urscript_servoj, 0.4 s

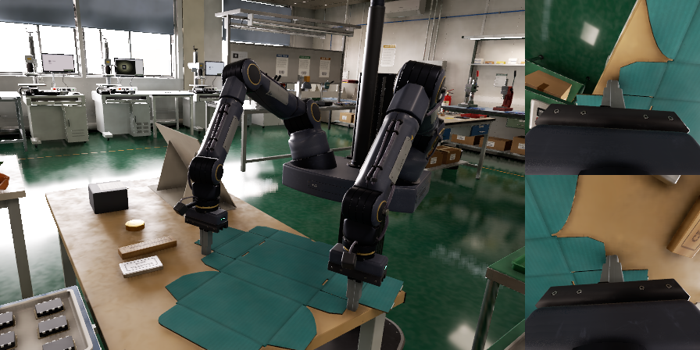R joints 0 65 -7 73 -21 43 12, 578 -202 812, 0 -1 -100, 1 -100 1, 0. L joints -3 65 -12 74 -14 42 9, 574 209 812, 0 0 -100, 1 -100 0, 0. Torso joints 578. Base. Camera 1268 408 1290, -81 -52 -28, -55 84 4
servoj([-0.0082, 1.1387, -0.1175, 1.2661, -0.3675, 0.7562, 0.2180]) # right
rq_move(255) # right
servoj([-0.0452, 1.1320, -0.2068, 1.2884, -0.2529, 0.7281, 0.1585]) # left
rq_move(255) # left
set_torso([0.578])
set_base([0.000, 0.000, 0.0000])

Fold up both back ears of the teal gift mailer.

servoj([-0.0273, 1.1074, -0.1130, 1.2869, -0.3613, 0.7694, 0.2269]) # right
servoj([-0.0638, 1.0970, -0.2049, 1.3102, -0.2499, 0.7437, 0.1653]) # left
set_base([0.000, 0.000, 0.0006])
